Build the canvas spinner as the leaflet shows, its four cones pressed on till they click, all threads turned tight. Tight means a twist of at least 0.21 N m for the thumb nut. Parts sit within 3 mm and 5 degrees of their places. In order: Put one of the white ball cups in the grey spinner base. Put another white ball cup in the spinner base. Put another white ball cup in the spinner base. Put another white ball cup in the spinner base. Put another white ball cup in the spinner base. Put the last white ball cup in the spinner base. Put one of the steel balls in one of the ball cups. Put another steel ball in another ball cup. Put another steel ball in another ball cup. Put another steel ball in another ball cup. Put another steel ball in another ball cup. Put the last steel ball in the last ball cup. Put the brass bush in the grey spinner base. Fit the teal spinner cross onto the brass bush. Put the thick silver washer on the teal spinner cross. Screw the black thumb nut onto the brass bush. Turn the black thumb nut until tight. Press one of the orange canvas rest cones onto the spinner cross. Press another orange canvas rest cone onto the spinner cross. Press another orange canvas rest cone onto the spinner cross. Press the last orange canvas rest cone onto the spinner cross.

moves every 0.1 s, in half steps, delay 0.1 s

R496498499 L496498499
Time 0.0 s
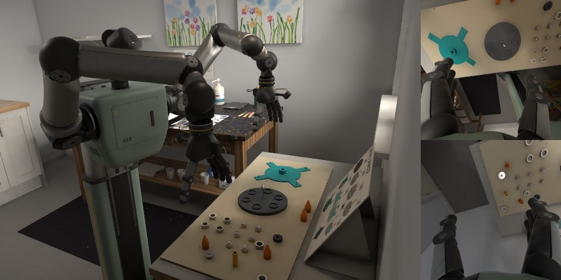C519 R491591436500600500566500575126t500425645i523574647m500574647r477574647e416507435 L550585549500600501434500425126t500576645i523426647m500426647r477426647e510502613

Ri500503499r500503499
Ri500511495r500511495
Ri500517491r500517491
Ri500521487r500521487
Ri500517489r500517489
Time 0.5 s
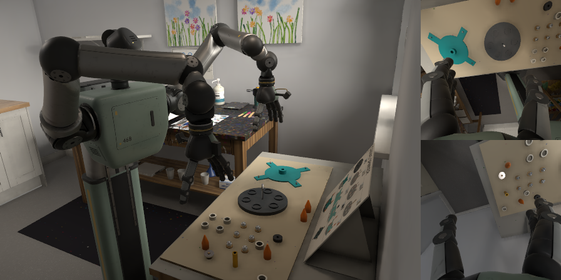C519 R491591436500600500566500575126t500425645i523586641m500574647r477586641e416507435 L550585549500600501434500425126t500576645i523426647m500426647r477426647e510502613

Ri500511492r500511492
Ri500508494r500508494
hold
hold
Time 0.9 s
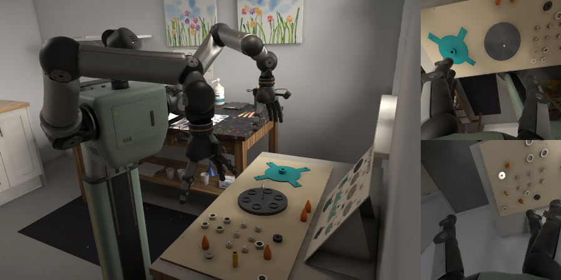C519 R491591436500600500566500575126t500424645i523601630m500574647r477601630e416507435 L550585549500600501434500425126t500576645i523426647m500426647r477426647e510502613

R498496502 L498494502
R498488502e504490501 L498486502e503488496
R496474499e504478499 L496474499e503474494
R496464499e502466498 L496464499e503464494
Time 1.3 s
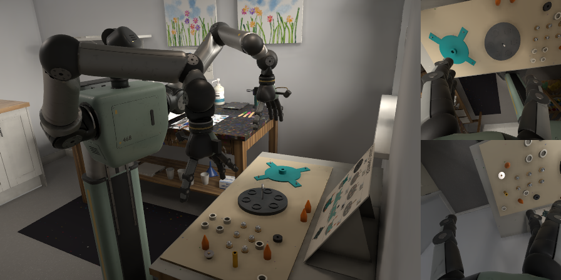C519 R492589436500600500566500575126t500424645i523603629m500574647r477603629e416506435 L550582549500600501434500425126t500576645i523426647m500426647r477426647e510501613

R496456499e504460503 L496454499e501458494
R496446499e503456505 L496446499e497454493
R496450501e504458503 L496450499e499456494
R498458502e504460501 L496456501e503458494
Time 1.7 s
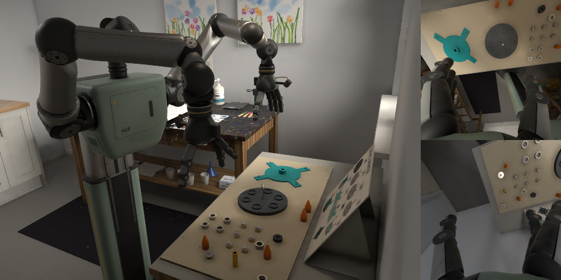C519 R492579436500600500566500575126t500424645i523603629m500574647r477603629e416497435 L550572549500600500434500425126t500576645i523426647m500426647r477426647e509492613

R496460499e504460501 L496456501e503458494
R496456499e504460501 L498456500e501458494
R496458499e504462501 L496458499e503460494
R496460501e504462501 L496460499e503460494
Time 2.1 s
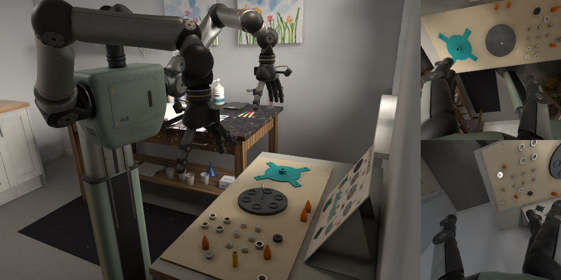C519 R492569436500600500566500575126t500424645i523603629m500574647r477603629e416487436 L550563549500600501434500425126t500576645i523426647m500426647r477426647e509483612

R496460501e504462501 L496458499e503458494
R498458500e504460501 L496456501e503458494
R496460499e504462501 L496458501e503460496
R496460501e504464499 L496460499e503460494
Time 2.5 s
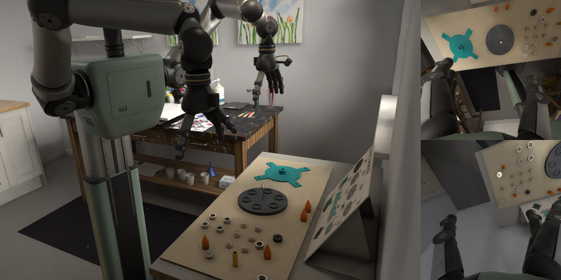C519 R492561436500600500566500575126t500424645i523603629m500574647r477603629e416478436 L550554549500600501434500425126t500576645i523426647m500426647r477426647e509474613

R496458499e504462499 L496458499e503458494
R496458499e504460501 L496458499e503458494
R496460499e504460501 L496458499e503460494
R496462501e504462501 L496460501e505460495
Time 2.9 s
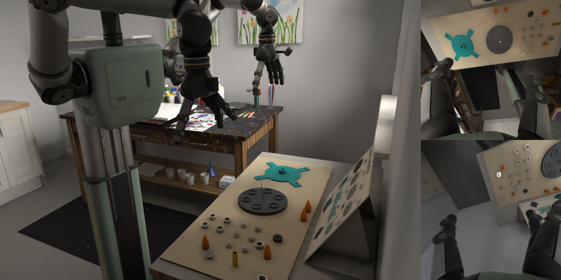C519 R491552436500600500566500575126t500424645i523603629m500574647r477603629e416469435 L550545549500600501434500425126t500576645i523426647m500426647r477426647e509465613

R498468502e507464497 L498466502e507462497
R498478500e505476497 L496478499e507474497
L496492499
hold
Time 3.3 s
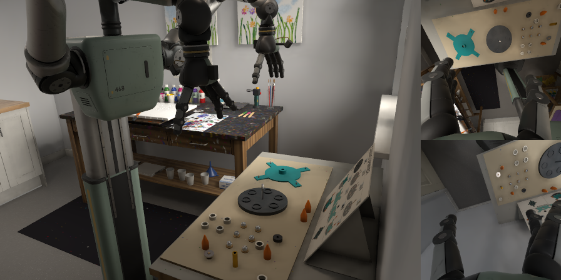C519 R492546436500600500566500575126t500424645i523603629m500574647r477603629e416462435 L550540549500600501434500425126t500576645i523426647m500426647r477426647e510457613

hold
hold
hold
hold
B500504506
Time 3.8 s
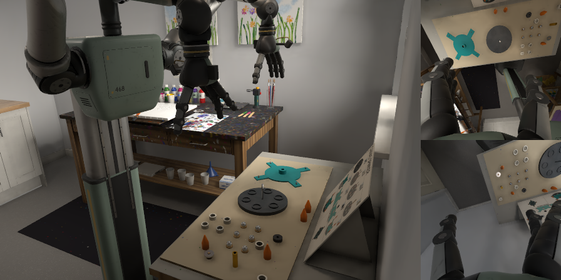C519 R492546436500600500566500575126t500424645i523603629m500574647r477603629e416462435 L550540549500600501434500425126t500576645i523426647m500426647r477426647e510457613

B500510517
R499498504 B499518529
B498525539
B498532549
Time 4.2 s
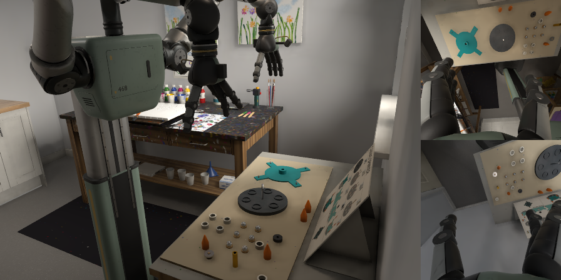C519 R499546442500600501563499578126t500424645i523603629m500574647r477603629e424462439 L551539558500600501438501422126t500576645i523426647m500426647r477426647e509457621

B497537558
B496540565
B496544571
B496545574
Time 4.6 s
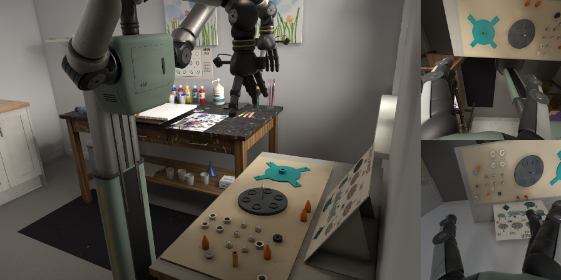C519 R525546474500600500548500588126t500424645i523603629m500574647r477603629e451462457 L557540597500600501452501412126t500576645i523426647m500426647r477426647e504457651

B495547576
L504502503 B495549576
B496547573
B497545569
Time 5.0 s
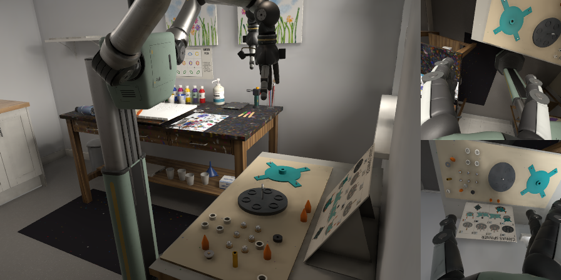C519 R547545519500600501527499596126t500424645i523603629m500574647r477603629e483462488 L550538646500600501474501404126t500576645i523426647m500426647r477426647e489457687

B497540562
B497535557
B497528548
B497521538
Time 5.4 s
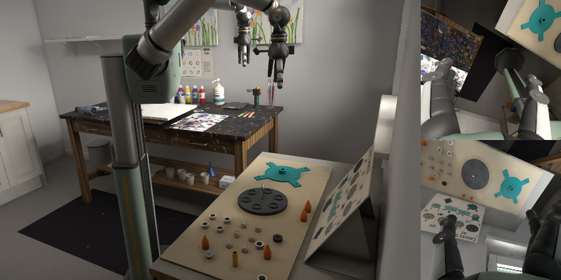C519 R563546565499600500507500600126t500424645i523603629m500574647r477603629e503461520 L541540690499600500493500400126t500576645i523426647m500426647r477426647e469458718

B498515526
B500508515
hold
hold
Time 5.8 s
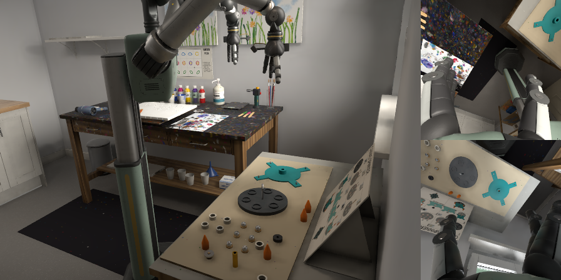C519 R564546583500600500499500600126t500424645i523603629m500574647r477603629e510462534 L531539706500600500502500400126t500576645i523426647m500426647r477426647e459458727

hold
hold
hold
hold
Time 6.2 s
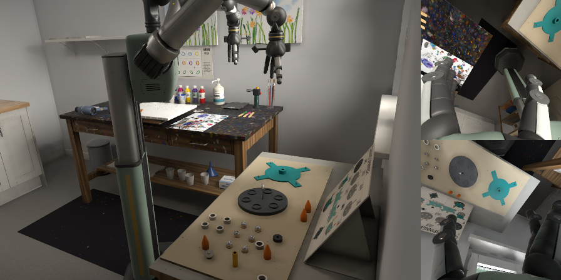C519 R564546582500600500499500600126t500424645i523603629m500574647r477603629e510461534 L531539705500600501502501400126t500576645i523426647m500426647r477426647e458458728

hold
hold
hold
hold
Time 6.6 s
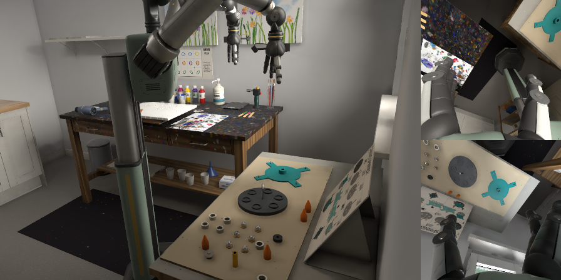C519 R564546583500600500499500600126t500424645i523603629m500574647r477603629e510462534 L532539706500600500502500400126t500576645i523426647m500426647r477426647e458458728

R494524501t500503500m500497500
R492552499t500507500m500494500
R486576485t500509500m500491500
R477590472500498500500t500510500m500490500
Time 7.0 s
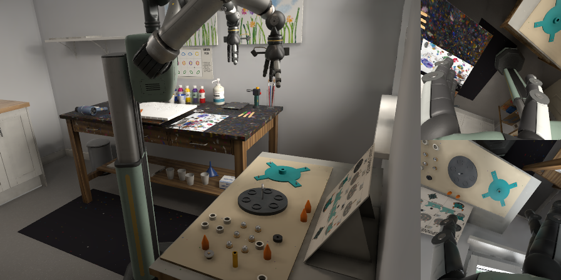C519 R564551582500600500499500600125t500428645i523603629m500570647r477603629e511464532 L531539706500600501502501400126t500576645i523426647m500426647r477426647e458458728

R465590455t500510500m500489500e503538425
R455584443502496500500t500508500m500489500e492536417
R449574440t500506499m500489499e485536412
R444572436500496500500t500506499m500489499e482550404 L495502505
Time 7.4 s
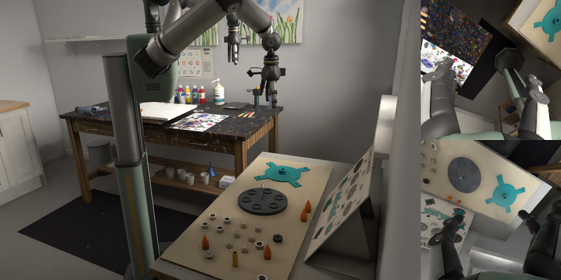C519 R557570573500600501497499600101t500439646i523603629m500557647r477603629e513472520 L532539706499600501502501400126t500576645i523426647m500426647r477426647e458458728

R443566431500496500500t500506500m500489500e477558399
R443562429t500507500m500489500e467556399
R444560427500496500500t500508500m500489501e460564402
R442560425500496500500t500509500m500488500e450566402
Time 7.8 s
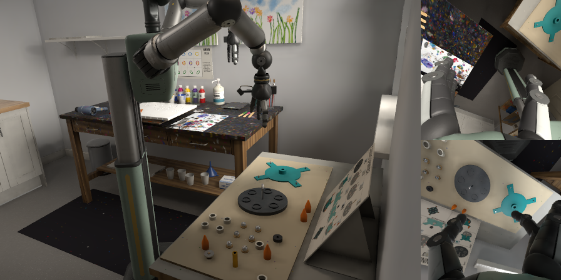C519 R546585557500600501495499600082t500445645i523603629m500544647r477603629e509482502 L531539706500600500502500400126t500576645i523426647m500426647r477426647e458458728

R442558427502496500500t500509500m500488500e440556411
R441556429t500509500m500489500e433560415
R441556429500498500500t500509500m500495500e425572416
R442560427500496500500t500509500m500496500e416570423
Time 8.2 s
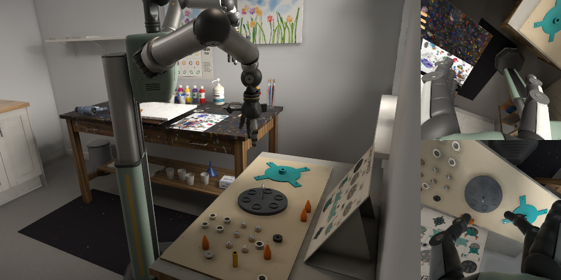C519 R533598540500600503492497600059t500454645i523603629m500531647r477603629e499495484 L531539706500600501502501400126t500576645i523426647m500426647r477426647e458458728

R443562429t500509500e410572432
R445564432500498500500t500511500e407580441
R446566434500496500500t500502499m500495499e401574448
R448570436t500511498i500497502m500483495r500497502e406562459
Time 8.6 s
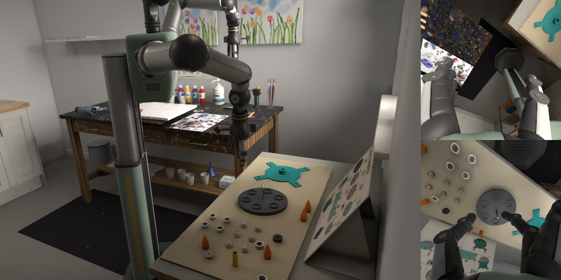C519 R521612524500600503490497599045t500464645i523603629m500527647r477603629e482510470 L531539706500600500502500400126t500576645i523426647m500426647r477426647e458458728

R451578441500498500500t500502500i500499500m500501500r500499500e411550472
R457582446500498500500t500502500m500503501e428538481
R461588453500496500500t500502500i500502498m500509502r500502498e447530489
R468592460t500502500i500501499r500501499e470524495
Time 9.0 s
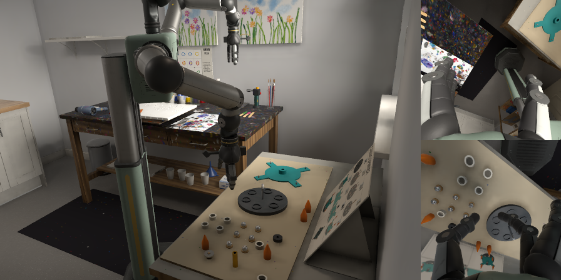C519 R511629510499600504487496599036t500469645i523601630m500523646r477601630e466521464 L531539706500600500502500400126t500576645i523426647m500426647r477426647e458459728

R477590472e490522500
R485584483e506524503
R489568492500498498500
R496546499
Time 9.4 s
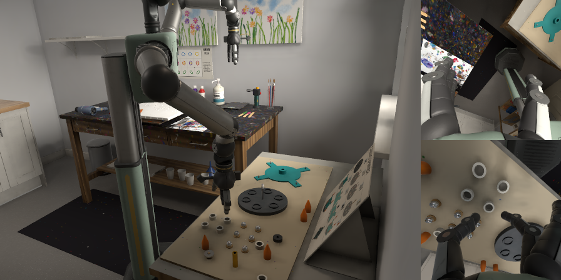C519 R506649503499600504486496599038t500471645i523602629m500527646r477602629e465527464 L531539706500600501502501400126t500576645i523426647m500426647r477426647e459458728

R499522504
R497508504
hold
hold
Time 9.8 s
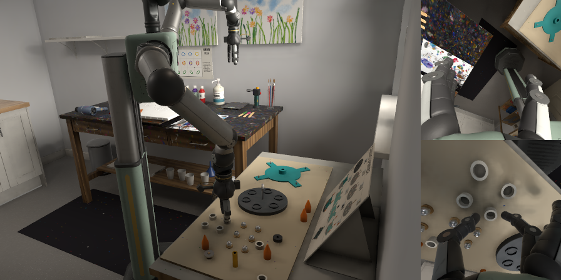C519 R506655502500600504485496599038t500471645i523602629m500527646r477602629e468529465 L531539706500600501502501400126t500576645i523426647m500426647r477426647e458458728

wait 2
R497500506
hold
R497500506
hold
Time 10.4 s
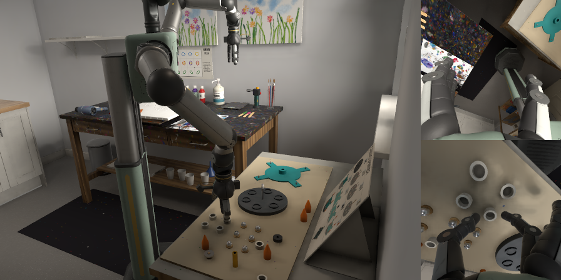C519 R505655502500600504485496599038t500471645i523602629m500527646r477602629e468529465 L531539706500600501502501400126t500576645i523426647m500426647r477426647e458458728

hold
hold
R506502503
R510506504
R508512503
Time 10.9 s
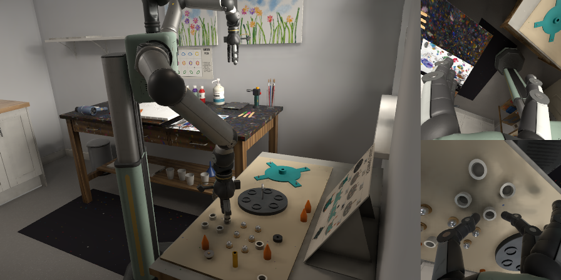C519 R506655503500600504485496599038t500471645i523602629m500527646r477602629e468529465 L531539706500600501502501400126t500576645i523426647m500426647r477426647e458458728

R504516503
R500516502
R498512502t500501500i500501500m500499500r500501500
R498508502t500504500m500496500
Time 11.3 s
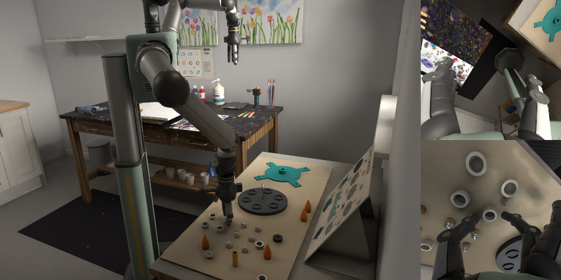C519 R507659503500600504485496599038t500471645i523602629m500527646r477602629e471530466 L531539706500600501502501400126t500576645i523426647m500426647r477426647e458458728

R497504504
R497502504t500504500m500496500
Rt500504500m500496500
Rt500504500m500496500
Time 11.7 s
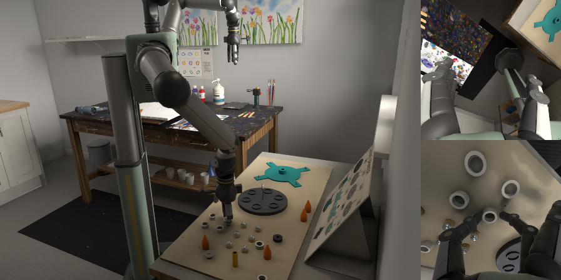C519 R507659503500600504485496599030t500475645i523603629m500523646r477603629e472531467 L531539706500600501502501400126t500576645i523426647m500426647r477426647e458458728

Rt500504500m500496500
Rt500501500m500498500
Rt500504499i500498502m500492498r500498502
R499496504t500508497i500495505m500486495r500495505
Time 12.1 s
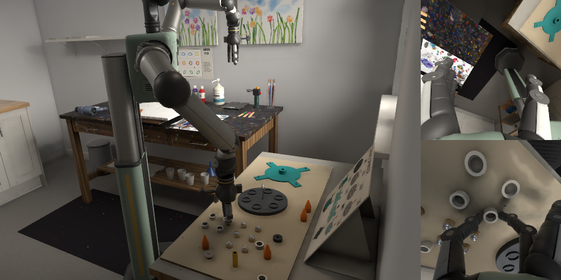C519 R507659503500600504485496599025t500477645i523603629m500520647r477603629e472531467 L531539706500600501502501400126t500576645i523426647m500426647r477426647e458458728

R503480509t500510496i500492506m500485494r500492506
R511458516t500511496i500493506m500485494r500493506
R527442531t500511497i500494505r500494505
R542434548i500493505m500485495r500493505
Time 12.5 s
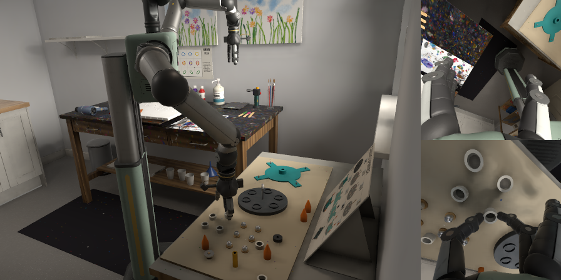C519 R509653505500600504485496599022t500479644i523596635m500518646r477596635e470529466 L531539706500600501502501400126t500576645i523426647m500426647r477426647e458458728

R555436558
R562440565e557484520
R563446570i500496503r500496503e566486528
R567452570i500495503r500495503
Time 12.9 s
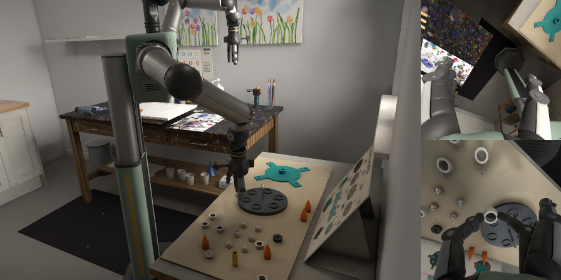C519 R522639518500600504485496599022t500479644i523589640m500519646r477589640e480527469 L531539706500600501502501400126t500576645i523426647m500426647r477426647e459458728

R567464572t500510497i500496502r500496502
R568472575i500500499r500500499
R572486577i500499500r500499500
R572504575i500496502r500496502
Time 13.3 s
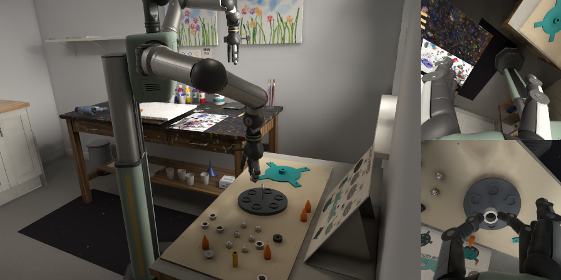C519 R537631533500600504485496599022t500479645i523585642m500519646r477585642e497525479 L531539706500600501502501400126t500576645i523426647m500426647r477426647e458458728

R563532568498500500500i500494503r500494503
R555556558e551528560
R536572541e534536549
R520574524i500497501r500497501e517538531
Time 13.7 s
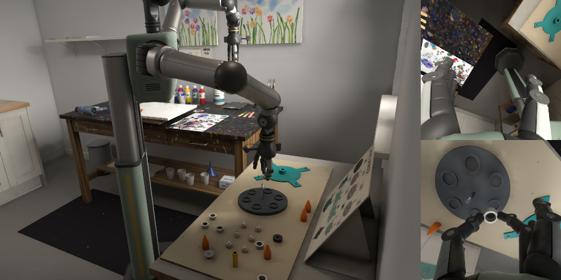C519 R551640547499600504485496599022t500479645i523580644m500519646r477580644e513529494 L532539706499600501502501400126t500576645i523426647m500426647r477426647e458458728

R506562511e505534517
R501542504e495528503
R498524502e494514497
Re493506493
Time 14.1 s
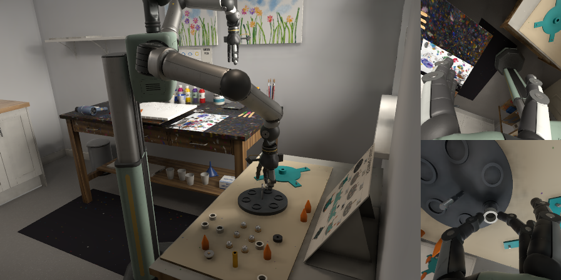C519 R553652549499600504485496599022t500479645i523577645m500519646r477577645e516537501 L531539706500600501502501400126t500576645i523426647m500426647r477426647e458458728

hold
hold
hold
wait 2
R498500502
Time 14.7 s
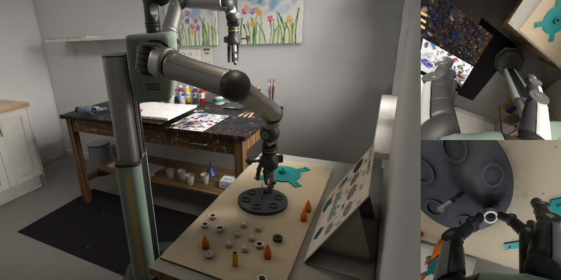C519 R553652549500600504485496599022t500479645i523577645m500519646r477577645e516537501 L531539706500600501502501400126t500576645i523426647m500426647r477426647e458458728

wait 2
R493506505
R491514507
R493514505
R498508502t500507498m500488496
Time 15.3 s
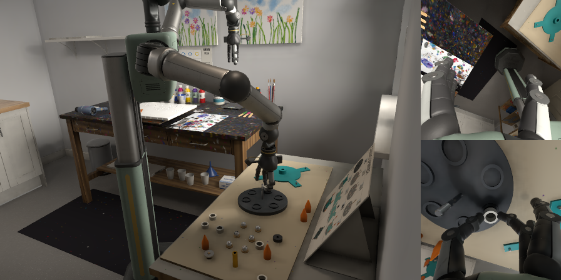C519 R552654550499600504485496599022t500479645i523577645m500519646r477577645e516538501 L531539706500600501502501400126t500576645i523426647m500426647r477426647e458458728

R498506502t500503499m500496499
Rt500499500m500501500
hold
Rt500499500m500501500
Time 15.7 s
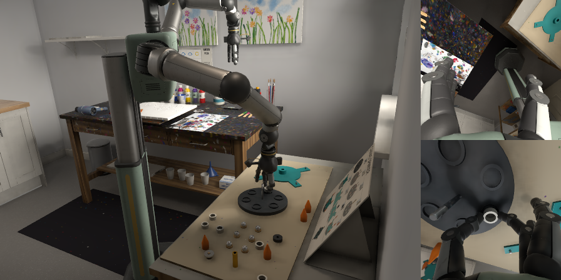C519 R552655550500600504485496599024t500478645i523577645m500519646r477577645e516539502 L531539706500600501502501400126t500576645i523426647m500426647r477426647e458458728

R497502504t500499500m500501500
Rt500497500m500503500
Rt500495500i500508496m500505500r500508496
Rt500494500i500514492r500514492
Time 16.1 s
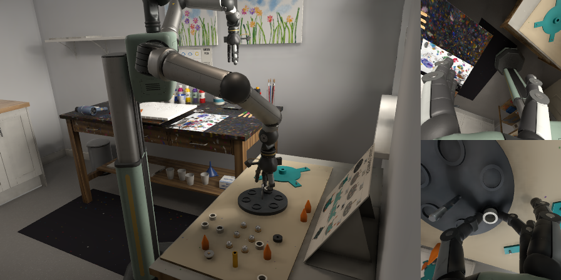C519 R552655550500600504485496599027t500476645i523577645m500521646r477577645e516539502 L531539706500600501502501400126t500576645i523426647m500426647r477426647e458458728

Rt500497500i500514492r500514492
Rt500502500i500519487m500498500r500519487
Rt500505500m500495500
R497500504
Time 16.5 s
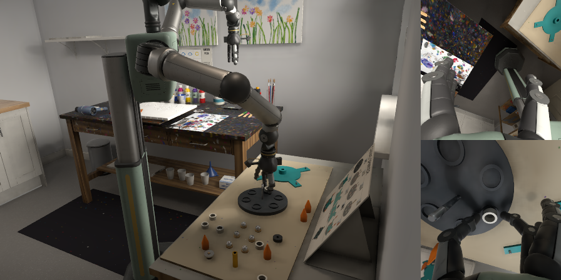C519 R552655550500600504485496599035t500472645i523593636m500525646r477593636e516539502 L531539706500600501502501400126t500576645i523426647m500426647r477426647e458458728

Rt500505500m500495500
Rt500505500
Rt500503499m500497499
Rt500506498i500496504m500492497r500496504
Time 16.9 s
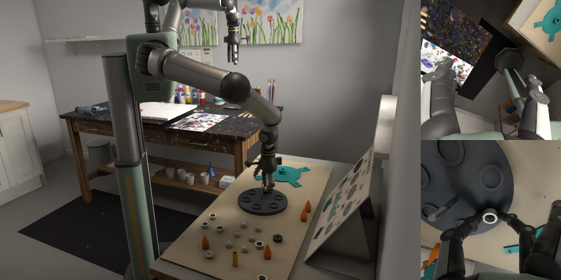C519 R552655550500600504485496599025t500476645i523602629m500519647r477602629e516539502 L531539706500600501502501400126t500576645i523426647m500426647r477426647e458458728

Rt500509496i500494505m500486494r500494505
Rt500510497i500494505m500486495r500494505
R500498502t500510497i500494505m500485495r500494505
R500498500i500494505r500494505
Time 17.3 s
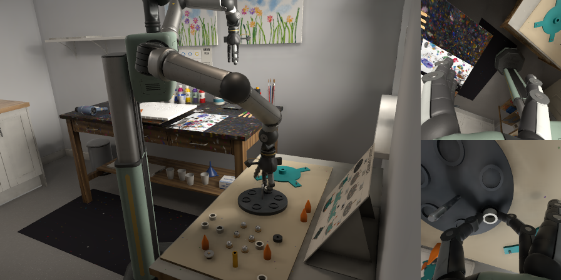C519 R552655550500600504485496599022t500478644i523597634m500518646r477597634e516539502 L531539706500600501502501400126t500576645i523426647m500426647r477426647e458458728

R500500500i500493505r500493505
R498504500t500507498i500496503m500489496r500496503
Rt500502499i500502499m500496499r500502499
Rt500499500i500505496m500501500r500505496
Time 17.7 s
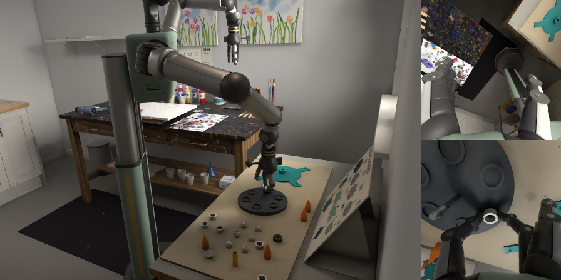C519 R552655550500600504485496599022t500478644i523591639m500518646r477591639e516539502 L531539706500600501502501400126t500576645i523426647m500426647r477426647e458458728

hold
Rt500499500
Rt500499500m500500499
Rt500497500m500503500
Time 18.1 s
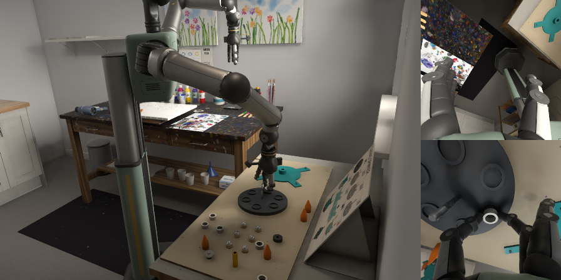C519 R552655549500600504485496599025t500477644i523592638m500520646r477592638e516539502 L531539706500600501502501400126t500576645i523426647m500426647r477426647e458458728

Rt500495500m500504500
Rt500496500
Rt500498500m500504500
Ri500510492r500510492
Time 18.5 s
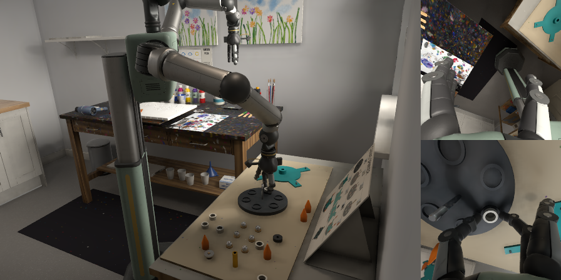C519 R552655549500600504485496599033t500473645i523591638m500523646r477591638e516539502 L531539706500600501502501400126t500576645i523426647m500426647r477426647e458458728

Ri500509493r500509493
Ri500509493r500509493
Ri500506494r500506495
hold
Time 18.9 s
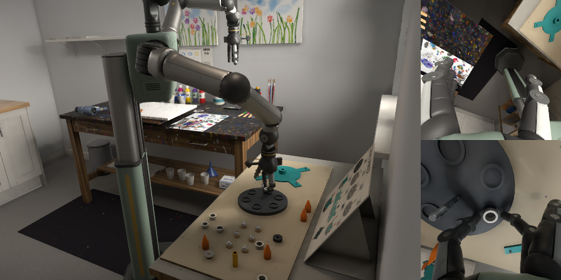C519 R552655549500600504485496599035t500472645i523599632m500526646r477599632e516539502 L531539706500600501502501400126t500576645i523426647m500426647r477426647e458458728

Ri500503497
Ri500502498
R498496502t500499500m500501500r500501499
R498478502
R496456501
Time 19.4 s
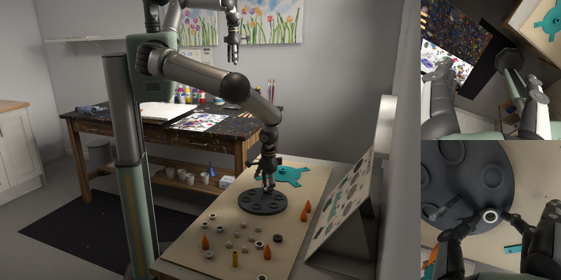C519 R552655549500600504485496599036t500472645i523598633m500526646r477602630e516539502 L531539706500600501502501400126t500576645i523426647m500426647r477426647e458458728

R489434496i500502498
R476420488
R457420476e462450441
R441432467i500502498
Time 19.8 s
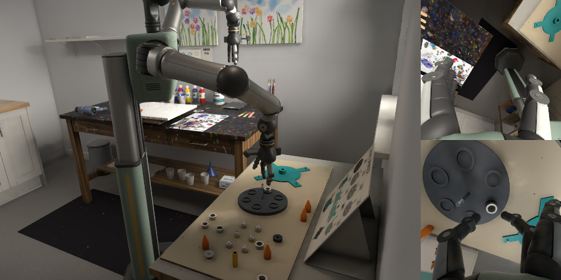C519 R550641548500600504485496599037t500472645i523597634m500526646r477601630e513532495 L531539706499600500502501400126t500576645i523426647m500426647r477426647e458458728

R428450457i500503497
R419468450
R416488447
R414502448i500505496
